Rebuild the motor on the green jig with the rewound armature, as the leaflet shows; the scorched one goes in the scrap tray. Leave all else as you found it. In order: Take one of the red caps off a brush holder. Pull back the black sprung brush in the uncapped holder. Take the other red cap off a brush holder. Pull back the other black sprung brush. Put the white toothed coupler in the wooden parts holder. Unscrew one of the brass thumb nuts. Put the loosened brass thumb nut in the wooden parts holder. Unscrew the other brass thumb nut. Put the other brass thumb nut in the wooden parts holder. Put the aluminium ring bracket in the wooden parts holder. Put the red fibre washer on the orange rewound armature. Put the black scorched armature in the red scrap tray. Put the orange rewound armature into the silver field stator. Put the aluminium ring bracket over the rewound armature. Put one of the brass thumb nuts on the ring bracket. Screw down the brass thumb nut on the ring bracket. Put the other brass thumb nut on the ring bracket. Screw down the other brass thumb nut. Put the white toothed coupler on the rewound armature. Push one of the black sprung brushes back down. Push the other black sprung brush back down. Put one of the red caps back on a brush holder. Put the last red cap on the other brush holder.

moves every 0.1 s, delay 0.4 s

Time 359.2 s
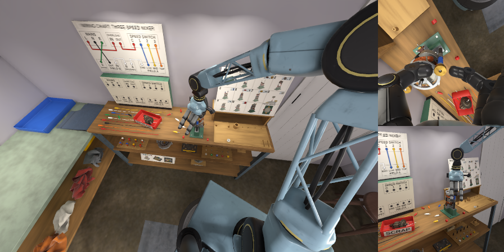C554 R514653374500600500432500427030t500472658i530625657m500525660r470623659e572519296

R500500499500529500500t500520489i500493506m500470481r500493505
R500499499500542500500t500515493i500492506m500477487r500492506
R500499499500547499500t500513495i500492506m500481491r500492506
R500499499500547499500t500509496i500492506m500486494r500492505
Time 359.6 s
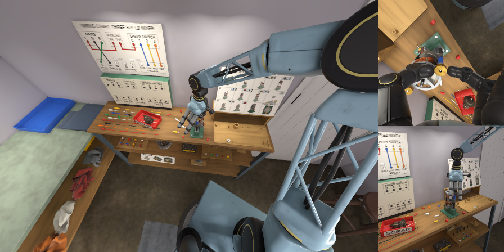C554 R514653374500600500428500430024t500475658i530625657m500522660r470623659e571519296

R500500499500546500500t500506497i500492505m500491496r500492505
R500500499500546500500t500504498i500492505m500494497r500493504
R500500499500546499500t500502499i500492505m500496498r500492504
R500501499500546499500t500501499i500492504m500497499
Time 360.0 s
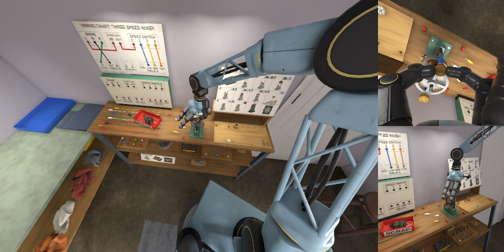C554 R514653374500600500402500480017t500478657i530614665m500518658r470613667e565517294

R500500499501546500500i500496502m500498499
R500500500501539500500t500501500i500500499m500499500r500501499
R500500499500521500500t500501500i500506497r500506497
R499501499500506500500i500509495m500499500r500509495
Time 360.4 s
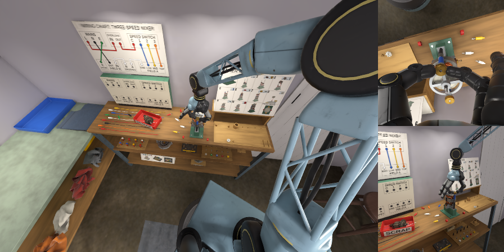C554 R514653374500600499412501547019t500478657i530604672m500519659r470603673e559516291

Rt500501500i500510494r500510494
Ri500508494r500509494
R499501499500499500500i500503498m500499500r500503498
R500501499500496500500t500501500i500496503m500499500r500496503
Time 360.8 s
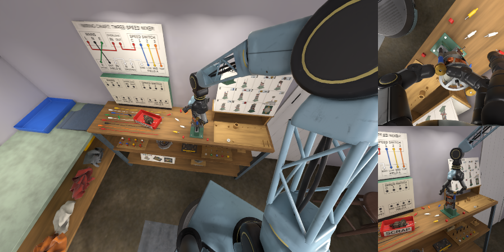C554 R514653375500600500448500585020t500477658i530602673m500520660r470602673e554515289

R500501499500487500500t500499500m500501500r500494504
R499501499500472500500i500495503
R499501499500460500500t500498500m500502500
R499500499500454500500
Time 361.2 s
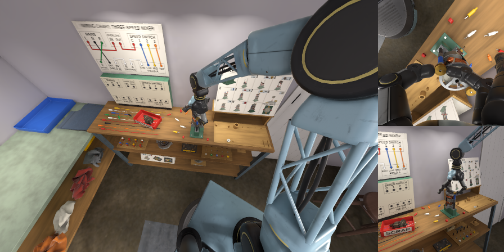C554 R514653375500600500448500585021t500476658i530612667m500520660r470612667e554515289

R499500499500452500500t500496500m500504500
R499500498500452500500
R500501498500453500500t500498500i500507496r500506496
R500501498500453500500i500512492r500512492
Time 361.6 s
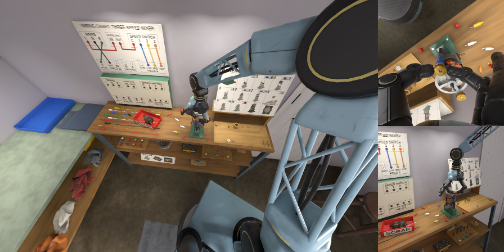C554 R514653375500600500420500560023t500475658i530606671m500521660r470606670e557515290

R500501499500452500500i500514490r500514490
R499500498500452500500i500511492r500511492
R499501498500459501500i500507494r500507494
R500501499500477501500
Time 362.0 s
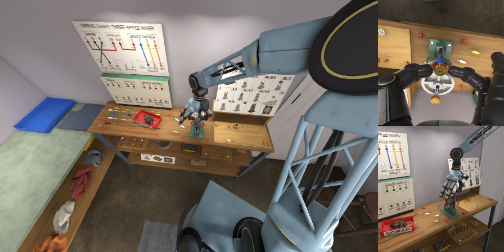C554 R514653374500600500400500493030t500472658i530608670m500525660r470607670e564517293

R500500499500493500500i500503497r500502498
hold
Rr500501499
Rt500503500i500503497m500498500
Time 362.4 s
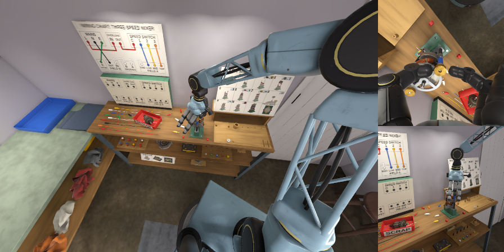C554 R514653374500600500427500432030t500472658i530622659m500525660r470622659e571519296

R500501499500502500500t500505500i500503497m500495500
R499501499500505500500t500502500m500498500
R499500499500508500500t500507497i500502498m500488495r500497503
R500500499501514500500t500515492i500499501m500476486r500493506
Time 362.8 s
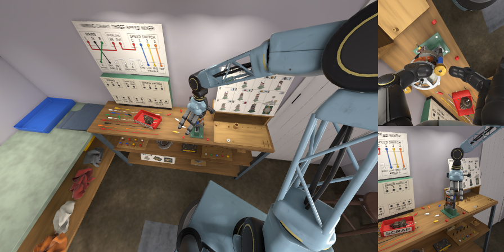C554 R514653374500600500432500427030t500472658i530622660m500525660r470624657e572519296

R500500499501529500500t500521488i500495504m500470479r500493506
R499500499500542500500t500516492i500491507m500476486r500492506
R499499499500547500500t500514494i500491507m500480490r500492506
R500499499500547499500t500510496i500492506m500484493r500492506
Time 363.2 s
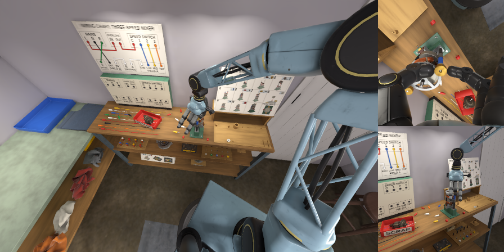C554 R514653374500600500427500432022t500475658i530620661m500520659r470624657e571519296

R500500499500546499500t500507497i500494504m500489496r500492505
R500501500500546500500t500504498m500494497r500492505
R500500500500546500500t500502499m500496498r500492505
R500500499500546500500t500502499i500502498m500497499r500492505
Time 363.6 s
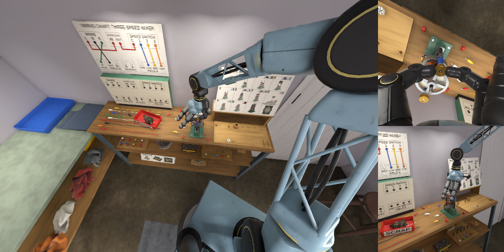C554 R514653374500600500402500480017t500478657i530612667m500518658r470615665e565517293

R500501500500546500500t500501499i500505496m500498499r500495502
R500501499500539500500t500501500i500508494m500499500r500501499
R500501499500521499500t500501500i500511492r500506496
Rt500501500i500513491m500499500r500509495
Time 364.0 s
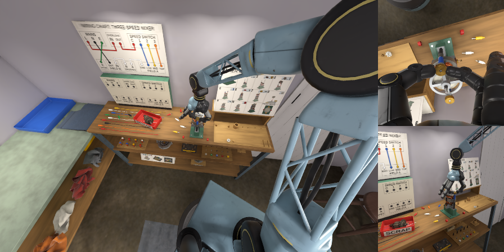C554 R514653375500600500412500547019t500478657i530604673m500519659r470605672e559516291

R499501499500500500500i500512491r500509494
Rt500501500i500511492m500499500r500509495
Ri500509493r500507495
R499501499500499500500i500504497m500499500r500502499
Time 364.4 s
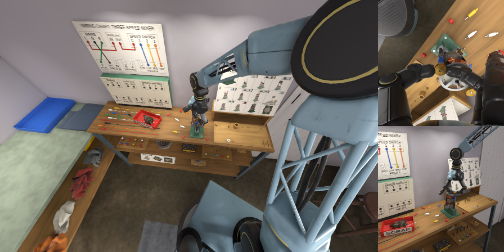C554 R514653375500600499448500585020t500476658i530605672m500520660r470603673e554515289

R500501499500496500500t500501500i500496503m500499500
R500501499500488500500t500499500i500495504m500501500
R499501499500472500500r500501499
R499500499500459500500t500498500m500502500
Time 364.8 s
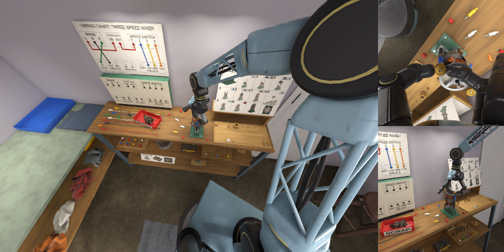C554 R514653375500600499448500585020t500476658i530616665m500520660r470615665e554515289

R500500499501454500500r500501499
R499500499501453500500t500496500m500504500
R499501498500452500500
R499501498500452500500t500498500i500505496r500506495
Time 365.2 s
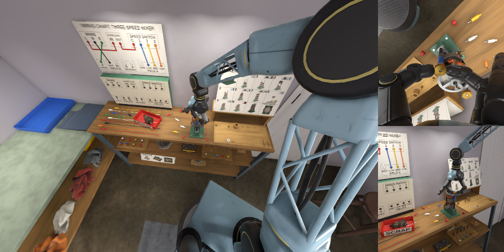C554 R514653375500600499431501573022t500475658i530612668m500521660r470610669e556515290

R500501498500453500500i500509493r500517487
R500500498500453500500i500509493r500514489
R500500499500452500500i500508493r500512490
R500501499500458501500r500506494
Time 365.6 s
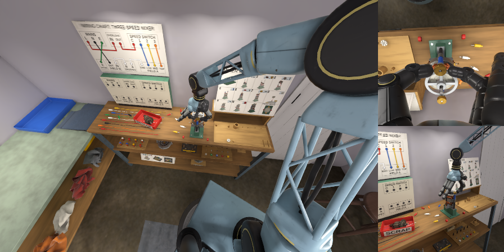C554 R514653374501600500401501511029t500472658i530611668m500524660r470607671e562516292

R499501499500476501500i500504496r500505496
R499500499500493500500i500505496
hold
hold
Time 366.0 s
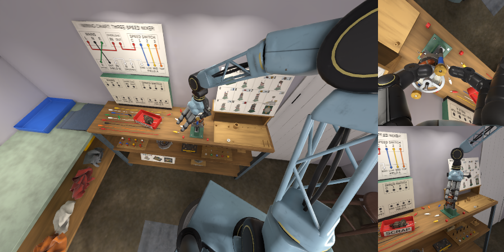C554 R514653374501600500418501443030t500472658i530621661m500525660r470620661e569518295

R500501499500503500500t500503500i500501499m500498500
R500501498500505500500t500505500m500495500
R500500498500507500500t500501500m500499500
R500500499500511500500t500506497i500497502m500490495r500498501
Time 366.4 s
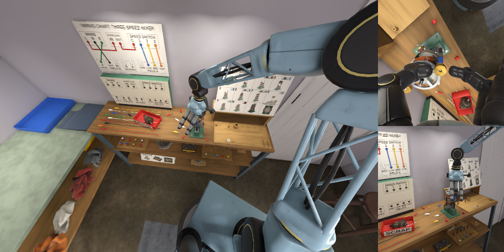C554 R514653374500600500432500427030t500472658i530624658m500525660r470625657e572519296

R499500499500525500500t500514493i500494505m500478488r500495504
R499501500500540500500t500521488i500493506m500469480r500493506
R500500500500547499500t500515492i500492506m500477486r500492506
R500500500500547499500t500514494i500492506m500479489r500492506
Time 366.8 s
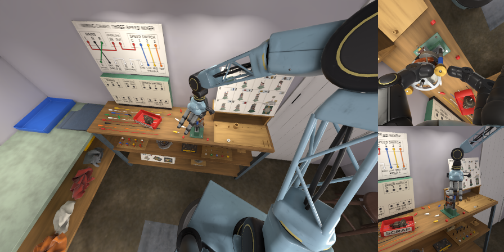C554 R514653374500600500427500431024t500475658i530625657m500522660r470625657e571519296

R500500500500546500500t500510496i500492506m500483492r500492506
R500500500500546500500t500507497i500492505m500488495r500492505
R500500500500546500500t500505498i500492505m500491496r500492505
R500500500500546500500t500503499i500492505m500494498r500492505
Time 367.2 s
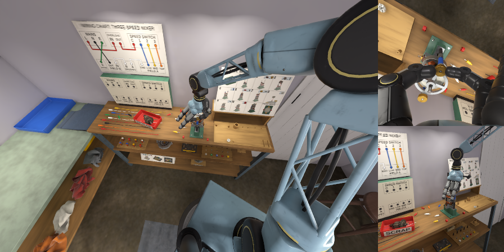C554 R514653374500600500403500476016t500478656i530617663m500518657r470617663e565517294

R500501500500547499500t500502499i500492505m500496498r500492505
R501501500500542499500t500502499m500497499r500493504
R500501499500525500500t500501499i500499500m500498499r500498501
Rt500501500i500503498m500499500r500503498
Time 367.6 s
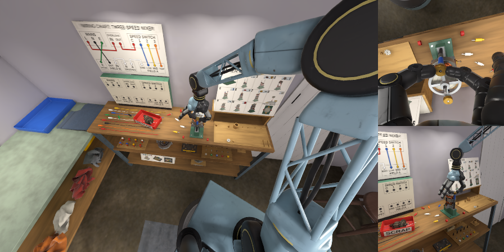C554 R514653374500600499410500544017t500478657i530607670m500518659r470607670e559516291

R500501499i500507496r500507495
Ri500509494m500499500r500509494
Rt500501500i500505497r500506497
R500501499500497500500t500501500i500498501m500499500r500498502
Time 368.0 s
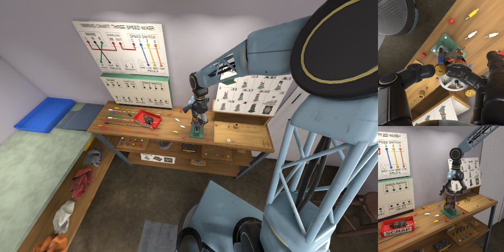C554 R514653375500600499446501584019t500477657i530600675m500519659r470600675e554515289

R500501499500490500500t500500499i500494504m500501500r500493504
R500501499500475500500t500499500
R499501499500461500500m500501500
R499501499500454500500t500498500m500501500
